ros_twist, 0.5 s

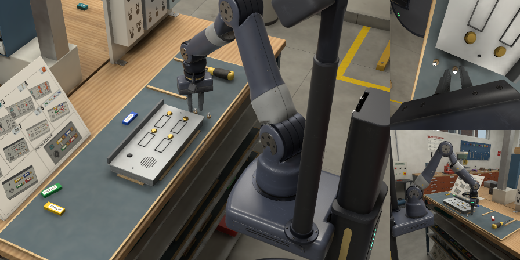R 447 -202 39, -1 0 -100, 76 65 0, 24. Base. Camera -330 1218 1293, 37 -67 -64, -88 -47 -2

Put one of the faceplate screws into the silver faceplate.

twist: {linear: {x: -0.002, y: 0.001, z: -0.001}, angular: {x: 0.00, y: 0.00, z: 0.00}}
gripper: {position: 0.000}
cmd_vel: {linear: {x: 0.000, y: 0.000}, angular: {z: 0.000}}
